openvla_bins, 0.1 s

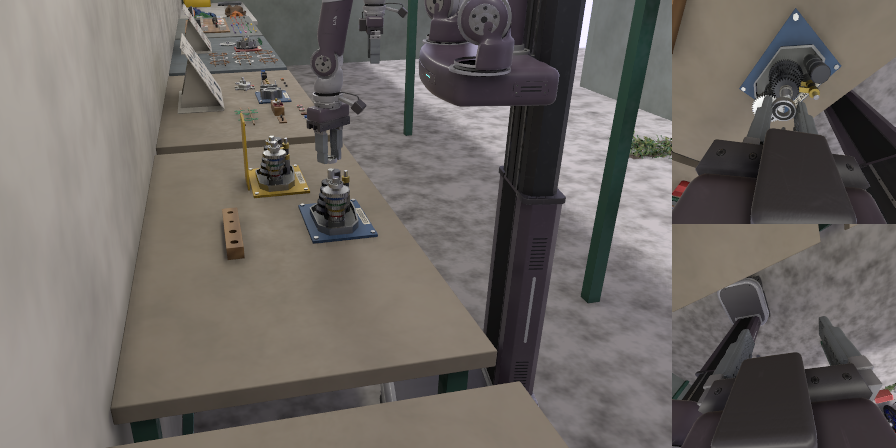R 117 -522 1898, 1 91 42, -2 -42 91, 94. L -16 -164 1462, 2 91 42, 73 -30 61, 34. Base. Camera 648, -1 -90 -43

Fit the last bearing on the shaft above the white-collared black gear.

127 128 128 128 128 128 255 128 130 128 128 128 128 0 128 128 128
